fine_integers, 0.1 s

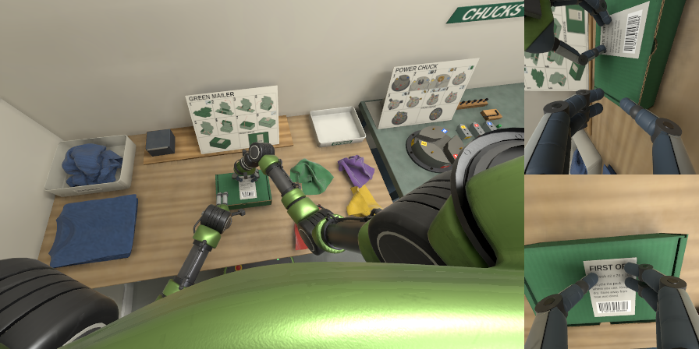R 489 -27 892, 1 0 -100, -7 -100 0, 36, tips 0 -28 146, 12 26 147, -12 26 146. L 392 82 937, 76 -7 -64, -64 5 -77, 22, tips 0 21 146, 12 -19 147, -12 -19 146. Base. Camera 89 -12 1785, 41 -9 -91, -21 -98 0
48890,-2682,89202,31361,-1134,166,3640,0,-2777,14571,1151,2587,14669,-1151,2558,14647,39156,8236,93728,-16404,17843,-8342,2239,0,2051,14564,1152,-1894,14657,-1152,-1901,14626,0,0,0

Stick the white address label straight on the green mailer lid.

48820,-2817,88575,31275,-1152,41,3955,0,-3042,14713,1151,2742,14746,-1152,2541,14650,39685,10930,94697,-16393,17796,-8303,2278,0,2120,14540,1151,-1905,14652,-1152,-1913,14621,-5,-2,0
